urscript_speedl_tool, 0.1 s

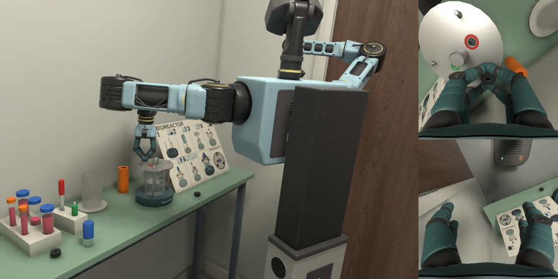R 335 136 1355, 0 100 0, -86 0 -51, 112, tips 19 -66 131, 19 66 131, -19 66 131, -19 -66 131. L -223 382 1173, 0 100 0, -99 0 -12, 0, tips 19 2 129, 19 -4 131, -19 -4 130, -19 3 130. Base. Camera 546, 2 24 97, 100 -8 0

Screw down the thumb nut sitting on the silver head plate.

speedl(in_tool([0.000, 0.000, 0.000, 0.00, 0.00, 0.00]), a=5) # right
rq_move(0) # right
set_thumb([0.000, 0.000, 0.000]) # right
set_index([0.000, 0.000, 0.000]) # right
set_middle([0.000, 0.000, 0.000]) # right
set_ring([0.000, 0.000, 0.000]) # right
speedl(in_tool([0.001, 0.004, -0.001, 0.01, 0.00, 2.07]), a=5) # left
rq_move(255) # left
set_thumb([0.000, 0.000, 0.000]) # left
set_index([0.000, 0.000, 0.000]) # left
set_middle([0.000, 0.000, 0.000]) # left
set_ring([0.000, 0.000, 0.000]) # left
set_base([0.000, 0.000, 0.00])
